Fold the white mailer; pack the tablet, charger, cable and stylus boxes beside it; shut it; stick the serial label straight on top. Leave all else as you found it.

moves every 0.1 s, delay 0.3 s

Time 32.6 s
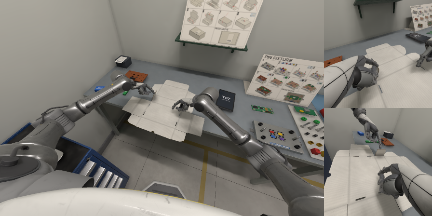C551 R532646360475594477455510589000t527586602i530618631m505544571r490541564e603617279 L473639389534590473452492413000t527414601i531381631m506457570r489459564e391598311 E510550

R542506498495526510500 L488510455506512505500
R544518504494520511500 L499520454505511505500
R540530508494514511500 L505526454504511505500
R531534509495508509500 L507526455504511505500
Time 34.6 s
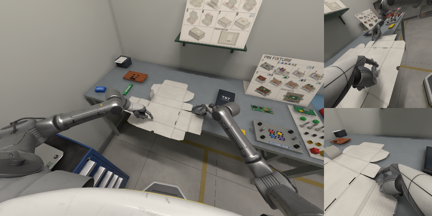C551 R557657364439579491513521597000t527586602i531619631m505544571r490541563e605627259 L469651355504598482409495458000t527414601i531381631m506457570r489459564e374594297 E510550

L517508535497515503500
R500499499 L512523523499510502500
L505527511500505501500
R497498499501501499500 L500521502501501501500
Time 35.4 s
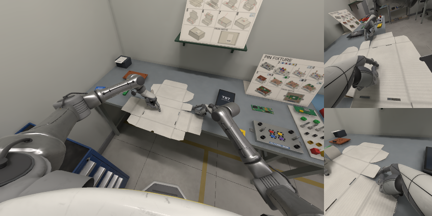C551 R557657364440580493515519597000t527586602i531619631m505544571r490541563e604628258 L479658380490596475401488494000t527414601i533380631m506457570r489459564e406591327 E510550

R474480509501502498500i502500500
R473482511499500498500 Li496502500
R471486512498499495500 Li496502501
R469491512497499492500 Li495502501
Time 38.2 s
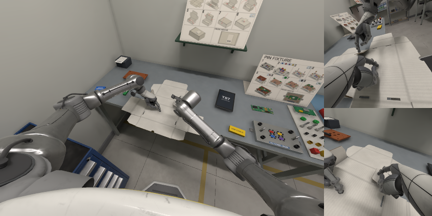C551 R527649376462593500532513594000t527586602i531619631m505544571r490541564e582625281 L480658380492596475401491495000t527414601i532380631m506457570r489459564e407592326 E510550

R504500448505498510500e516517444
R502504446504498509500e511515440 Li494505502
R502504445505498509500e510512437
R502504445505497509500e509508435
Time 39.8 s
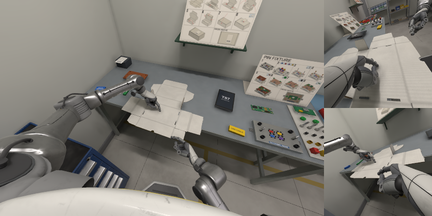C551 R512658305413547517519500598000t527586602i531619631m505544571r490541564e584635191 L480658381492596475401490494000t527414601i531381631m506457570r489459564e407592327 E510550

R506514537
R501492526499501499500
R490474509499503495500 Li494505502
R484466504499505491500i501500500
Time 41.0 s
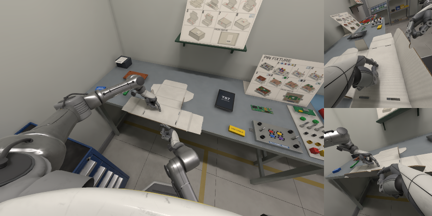C551 R496651328424559528535501594000t527586602i530616632m505544570r490541564e551642206 L480658381492597475401491494000t527414601i530380631m506457570r489459564e408592327 E510550

R513508531497500490500e536498553
R509507519498500493500e522497533 Li495506502
R504501505500500498500i500508497e510498510
R496495483502501505500i499509497e516499491 Li495506502
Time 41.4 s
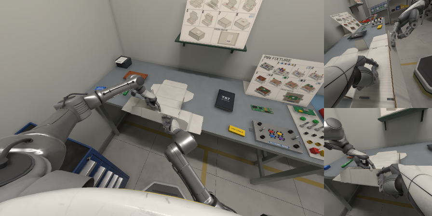C551 R500650341434571525536500593000t527586602i532613633m505544570r490541564e562645229 L480658381492597475401491494000t527414601i531381631m506457570r489459564e407592327 E510550

R489492464504500511500i499509496e525499476 Li495507502
R489500456505499513500i498506497e519499458
R494510455504498513500e511498447
R512512463503497510500i499501500e521494453
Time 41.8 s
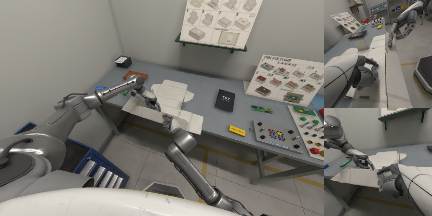C551 R500649339433570526536500593000t527586602i533620631m505544570r490541564e570644235 L480658380492597475401491494000t527414601i531380631m506457570r489459564e407592327 E510550

R528509474502497506500i499496502e533490466
R523504486i500495502e525492483
R509501495i500496502 Li496508503
R501500499500500501500
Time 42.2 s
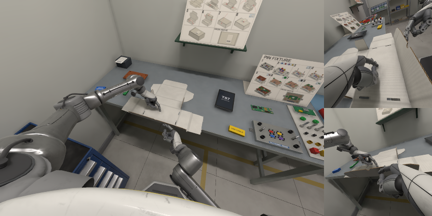C551 R501652322423557528533499594000t527586602i531624629m505544570r490541564e578643215 L480658381492597475401490494000t527414601i531380630m506457570r489459564e407592327 E510550

hold
R500500500
hold
R503501499499500499500
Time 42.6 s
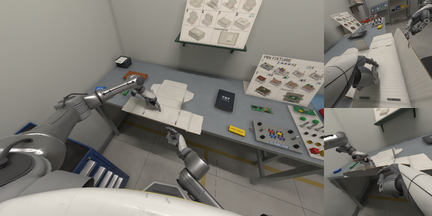C551 R504653320421555527532500595000t527586602i531619631m505544570r490541564e584641210 L480658381492597475401491494000t527414601i531381631m506457570r489459564e407592327 E510550

R514503492498501496500
R526506485497501493500
R533508482497501491500
R533508484497501491500e526488488 Li495508503
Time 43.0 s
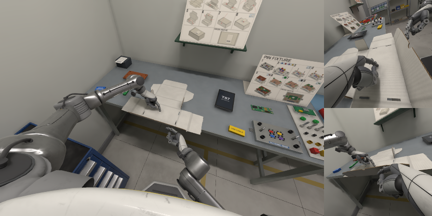C551 R506653319422557527533500595000t527586602i531619631m505544570r490541564e584641210 L480658381492597475401490494000t527414601i531381631m506457570r489459564e407592327 E510550

R532505492497501492500e527489496
R532500502498500494500e530489508
R529493515499493497500
R527487526499485499500
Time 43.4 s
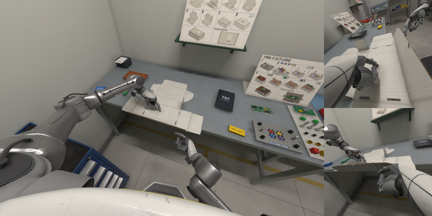C551 R520657313431567525534500594000t527586602i531619631m505544570r490541564e593636204 L480658381492597475401490494000t527414601i531381631m506457570r489459564e407592327 E510550

R523484533498477500500
R517484535498471500500
R509485536498469499500
R502487535497470499500i501502499e535424595
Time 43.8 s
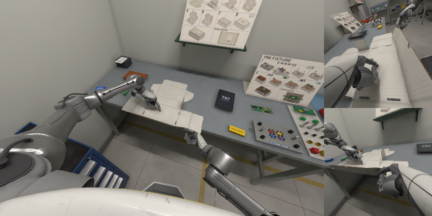C551 R532653320430570514520501598000t527586602i531618632m505544570r490541564e613628216 L480658381492597475401490494000t527414601i531381631m506457570r489459564e407592327 E510550

R494489533498471497500e513431591
R487491529500470494500i501503498e495434589
R482495522502470490500e481442581
R479498516503471489500i501503498e471459568 Li496506502
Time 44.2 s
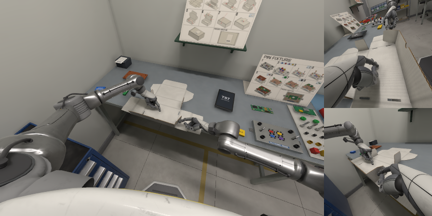C551 R534649333433571479475504597000t527586602i530616632m505544570r490541564e637599254 L480658381492597475401490494000t527414601i531382632m506457570r489459564e406592327 E510550

R478503508504471489500i501502499
R480505501505471490500 Li495506502
R487503499504481493500i501502500
R495500499501493497500
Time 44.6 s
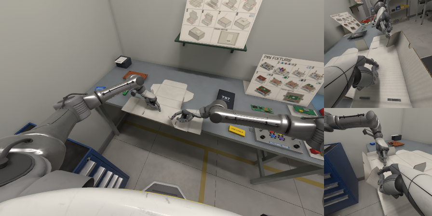C551 R528648340457580457437507577000t527586602i531619630m505544570r490541564e631576287 L480658380492597475401491494000t527414601i531382631m506457570r489459564e406592326 E510550

Ri501500501
Ri500498501
hold
Ri500497501 Li495506502
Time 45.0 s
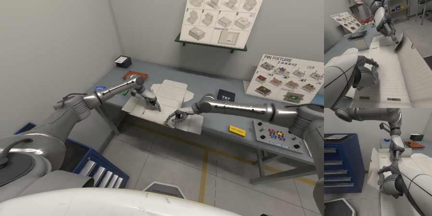C551 R524649340474584453422510561000t527586602i532622630m505544570r490541564e622574298 L480658380492597475401491494000t527414601i531381631m506457570r489459564e406592326 E510550

hold
Ri500498501
hold
R501500499500501500500i499498500 L498505498
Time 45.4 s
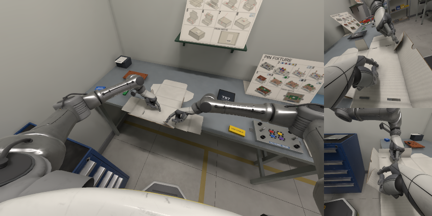C551 R524649340474584453422510561000t527586602i532620631m505544570r490541564e622574298 L480658380492597475401490494000t527414601i531381631m506457570r489459564e406592326 E510550

R506494496498510503500i499499500 L494488497499496504500
R512487491497521507500i499499500 L487468497498492503500i496507502
R513477481497525508500 L476459490496486498500i502499499
R511469473497524507500 L465464482492479493500i504495498
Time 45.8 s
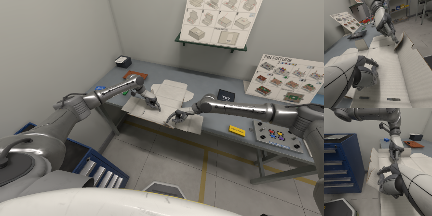C551 R524649340472584453423510563000t527586602i531618631m505544570r490541564e622574297 L480657380492596474401490494000t527414601i529382632m506457570r489459564e406592326 E510550

R504468490502518498500i501500500 L458471478490475490500i504495498
R500474515508513487500i501501500 L455475478489473489500i502497499
R496483534511509479500 L453478478488472489500
R492492542511506476500 L455481476488473489500e453481451
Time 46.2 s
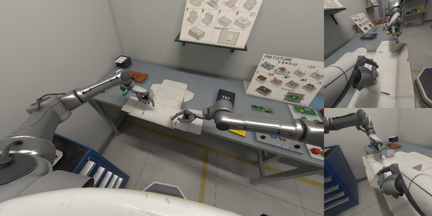C551 R529638333451579464449507586000t527586602i531617631m505544570r490541564e636574282 L468642375505594466405494470000t527414601i530384631m506457570r489459564e390586319 E510550

R481505537507505478500 L460490469490474489500
R471517527504505483500 L465501460491474489500
R466525520503506486500 L470511455492475490500
R465529517501506488500 L475518454494476492500
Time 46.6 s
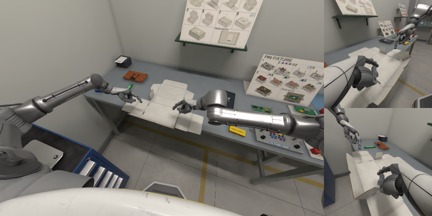C551 R528633349474595481462508592000t527586602i531619631m505544570r490541564e631576288 L450632364535585460425500434000t527414601i531382631m506457570r489459564e368580298 E510550

R473535513501504491500e455519520 L482528458495479493500
R484541507501503494500e468521508 L489536466496484494500
R493536503 L500544481498490496500e503523485
R498525500 L508546495e511537500
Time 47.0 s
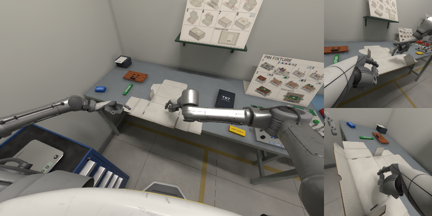C551 R514645358491598483472514595000t527586602i531619631m505544570r490541564e610583304 L439638346559575470453501412000t527414601i531382631m506457570r489459564e353571273 E510550

R500513499 L508531508
L503513516499501501500
L498496527499506501500
R501508500 L497485535499513501500
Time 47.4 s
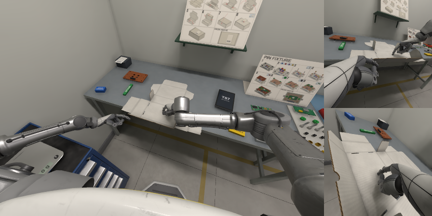C551 R511657360494599486474512596000t527586602i531618631m505544570r490541564e601590306 L439656341566570475464501407000t527414601i531382631m506457570r489459564e353579265 E510550

L503479538499522501500
L510478537499528502500
L517480532499531502500
L523483527499532502500
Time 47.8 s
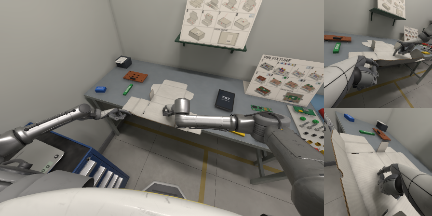C551 R511657361493599488475510596000t527586602i531618631m505544570r490541564e602592305 L439653355560570462447499415000t527414601i531382631m506457570r489459564e361588279 E510550

Ri500502499 L528488519501531504500
L530492511505531506500
Ri500503499 L529497503508531507500i502497500
R501508498 L526501498509530507500e534495533
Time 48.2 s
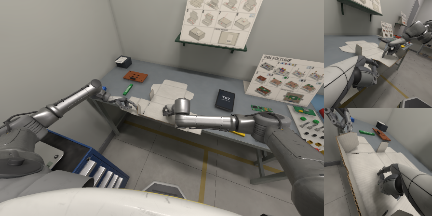C551 R511657360493599488475509596000t527586602i531617632m505544570r490541564e602592304 L446647365538571441418497443000t527414601i530384632m506457570r489459564e374592299 E510550

L522506493510529506500i502498499e528496525
L517509490510528505500i501497498
L510506493507518503500
Ri501503499 L503501498i499500500
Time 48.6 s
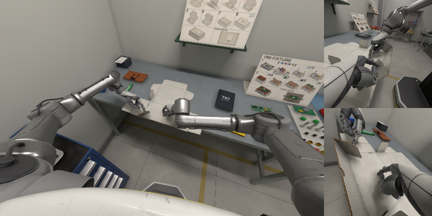C551 R511658360493599488474510596000t527586602i531618631m505544570r490541564e601592304 L456647366504580440402493484000t527414601i532381631m506457570r489459564e390591317 E510550

L494494502497492499500
L488488504493481497500i500503501
L482480499492477496500i500502501
Ri500503499 L479474493493477497500i500502501
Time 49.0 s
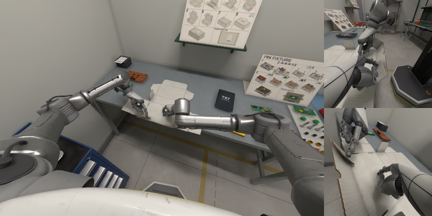C551 R511658360493599488474510596000t527586602i531618631m505544570r490541564e601592304 L458649364490584447401490503000t527414601i532379630m506457570r489459564e396590321 E510550

L479469495498477498500
L481466501503478500500
Ri500502500 L485468509509479503500
Ri500501500 L490473517513480505500e474475481
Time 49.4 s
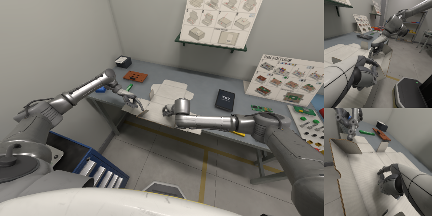C551 R511658360493599488474510596000t527586602i531619631m505544570r490541564e602592304 L452639363513578439405493471000t527414601i531381631m506457570r489459564e384588313 E510550

L492475521515480506500
L493476520516482506500
Ri500499501 L496485512511489503500
L499494505
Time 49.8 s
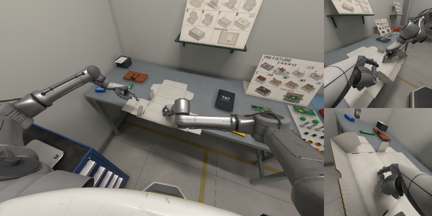C551 R511658360493599488474510596000t527586602i531621630m505544570r490541564e601592304 L446626369525587458419495441000t527414601i531382631m506457570r489459564e369578303 E510550

L501500501501499500500
Ri499498500 L501501500
hold
hold
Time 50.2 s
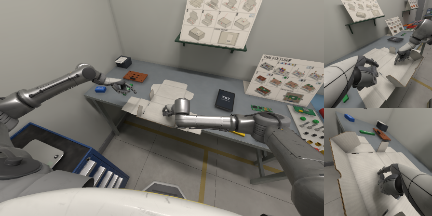C551 R511658360493599488474510596000t527586602i531620631m505544570r490541564e601592304 L444621375526593473428500431000t527414601i531382631m506457570r489459564e364572298 E510550

hold
hold
Ri500498501 L501499500
Ri499497502 L502499499
L502499499
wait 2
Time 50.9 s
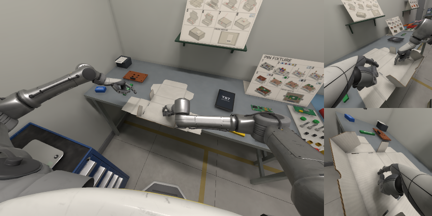C551 R511658360493599488474510596000t527586602i531620630m505544570r490541564e601592304 L444621374526593474428500430000t527414601i531382631m506457570r489459564e364572298 E510550

Lt500502502m500500499
Ri500498501 Lt497512513i498501501m500502507r500502504
Lt490545533i496503503m500492539r500503525
Lt485573532i495506504m500461560r498475559
Lt487571517i496505502m500439553r498435560
Ri499498500 Lt492550500m500441525r499430536
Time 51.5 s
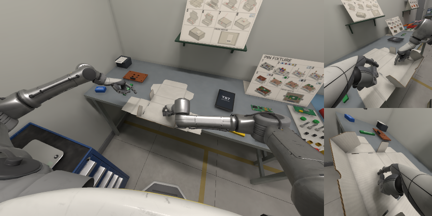C551 R511658360493599488474510596000t527586602i531620631m505544570r490541564e601592304 L445621374526593474428500430000t526417605i531382632m505458572r489460565e364572298 E510550

Lt496527495i499500500m502473504r501457507
Ri499497501 Lm501485500r501482498
Ri499496501
Lm500495500
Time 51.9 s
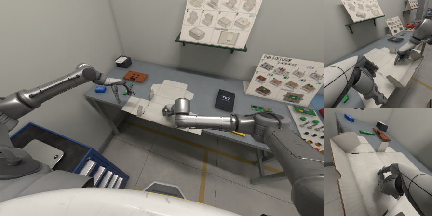C551 R511658360493599488474510596000t527586602i531620631m505544570r490541564e601592304 L445621374526593474428500430084t511497636i525391636m506402636r487405633e364572298 E510550

Ri499495502
L505500503502503501500t501493501i500502500m500503500r500504500
Ri499495502 L513500511507510502500t502490501i500506500m500506500r500507500
L519500517511516502500t502488501i500508500m500509500r500510500
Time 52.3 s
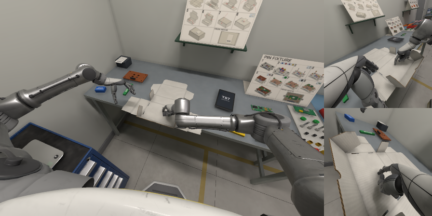C551 R511658360493599488474510596000t527586602i531620630m505544570r490541564e601592304 L445621374526593474428500430104t509510633i525388635m506387636r488387631e364572298 E510550

Ri499494502 L520501519512518502500t502489500i500507499m500510500r500510500
L520501518513517503500t502490500i500508499m500511500r500510500
Ri499494503 L520501517513517503500t502490500i500509500m500511500r500510500
L520501517513517502500t502490500i500510500m500511500r500511500
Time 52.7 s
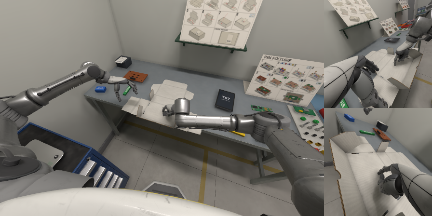C551 R511658360493599488474510596000t527586602i531620630m505544570r490541564e602592304 L449622379521595479419505441089t510499634i525396636m506394635r488395631e369575303 E510550

L520501518513517502500t502489500i500510500m500510500r500511500
L520501518512517503500t502490500i500510500m500510500r500511500
L519501518512517503500t501491500i500510500m500510500r500510500
L519501518513517503500t501492501i500511500m500511500r500510500
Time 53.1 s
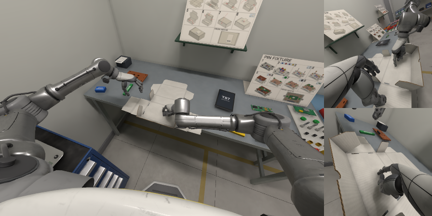C551 R511658360493599488474510596000t527586602i531619631m505544570r490541564e601592304 L458623388513599495405511470059t513485634i525409635m506410636r488410631e380579314 E510550

Ri498494502 L519502517513517503500t501492501i500511500m500511500r500511500
L519501517513517502500t500498500m500505500r500505500
L519501517512517502500t501497500i500505500m500505500r500504500
L520504518512517503500t500497499i500501499m500501499
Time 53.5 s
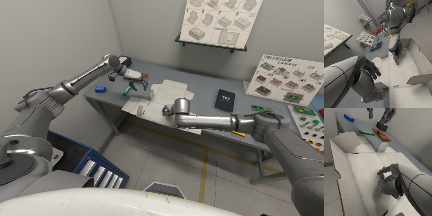C551 R511658360493599488474510596000t527586602i531619631m505544570r490541564e601592304 L465623396510599509401510495038t514475634i525421635m506422636r489422631e388580321 E510550

L521508518512517503500t501487496i499506498m500504498
Ri498493502 L521516516510513502500t500499500i500502500m500502500
L517528512505507501500t500496499i500502500m500501500
L513537510t501488496i500506498m500504499
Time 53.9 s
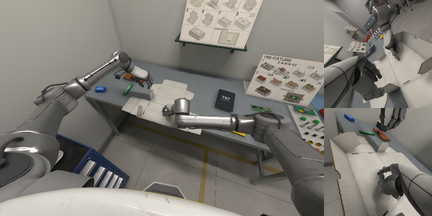C551 R511658360493599488474510596000t527586602i531619631m505544570r490541564e601592304 L474625405511596524403505523025t515470634i525429635m506429635r489429631e399581328 E510550

L509540510t499502500i500499500m500499500
L506534510501499500500t499498500i500502500m500501500
L504524507t498510503i501496502m500498501
L502514504
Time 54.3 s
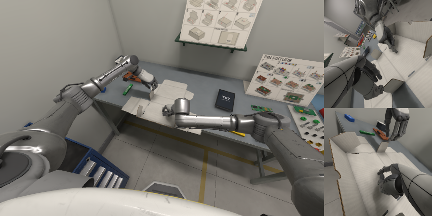C551 R511658360493599488474510596000t527586602i531619631m505544570r490541564e601592304 L482639412513594531407502536008t517458631i524435633m506433634r489430631e414586332 E510550

hold
Ri498492503 Li500499500
hold
L500500499
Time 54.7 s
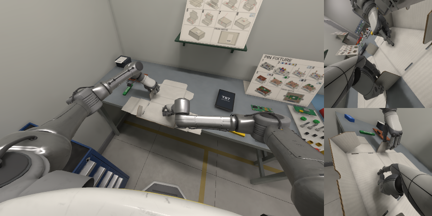C551 R511658360493599488474510596000t527586602i531619631m505544570r490541564e601592304 L483648415513594531407502536019t516466634i525432635m506431635r489430631e419588333 E510550

hold
hold
hold
hold
Ri498491503 Lt500498500i500503500m500502500r500503500
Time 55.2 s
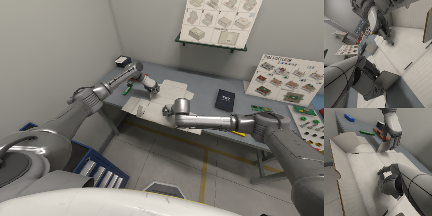C551 R511658360493599488474510596000t527586602i531619631m505544570r490541564e601592304 L483648415513594532406501535021t516468634i525431635m506431635r489430631e419589333 E510550

Lt501496500i500505500m500504500r500505500
Lm500504500r500505500
Lt501496500i500505500m500504500r500505500
Lt500497500i500505500m500504500r500505500
Lt500497500i500505500m500504500r500505500
Lt501497500i500505500m500505500r500505500
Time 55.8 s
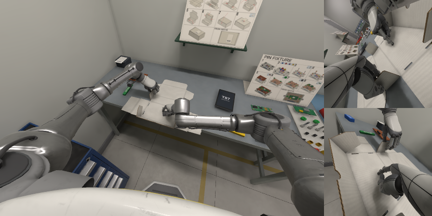C551 R511658360493599488474510596000t527586602i531619631m505544570r490541564e601592304 L483648415513594532406501535013t516464634i525435635m506435635r489435631e419589333 E510550

Lt501496500i500505500m500505500r500505500
Li500504500m500505500r500504500
Ri498490503 Lt500500501m500502500r500503500
L499500499t500493498i498504498m500501499r500504500
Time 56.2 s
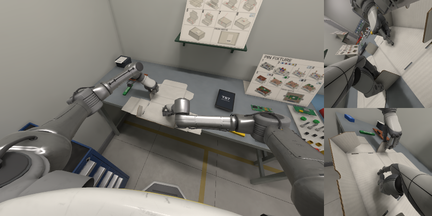C551 R511658360493599488474510596000t527586602i531619631m505544570r490541564e601592304 L483648415513594532406501535004t517461634i525442636m506440635r489441631e419589333 E510550

Lt502484494i498508496m500502498
Lt502478491i497511495m500504497
L501499499t502481492m500505497
Lt501481492i497513495m500507497r500501500
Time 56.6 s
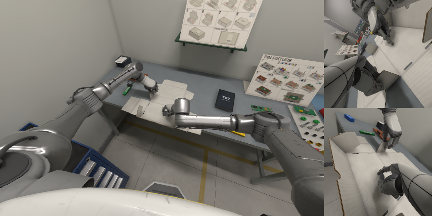C551 R511657360493599488474510596000t527586602i531619631m505544570r490541564e601592304 L483648415513594532406501535000t517458634i525444635m506443635r489447632e418589332 E510550

Lt501482493
L500497497502500502500t501482493e496497500
L500492490505499505500t501481493
L500489484507498506500t501481493
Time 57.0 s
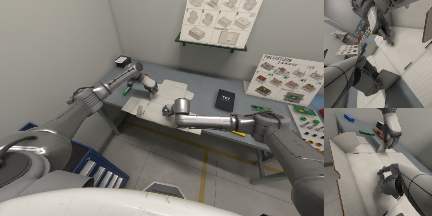C551 R511657360493599488474510596000t527586602i531619631m505544570r490541564e601592304 L483648415513594532406501535000t517457634i524444636m507443635r489448631e418589332 E510550

L499490481508496506500t501481492m499505498
L499492480507494505500t501480492
L500491479507493504500t501480492
Ri496493503 L501494478506491503500t501481492
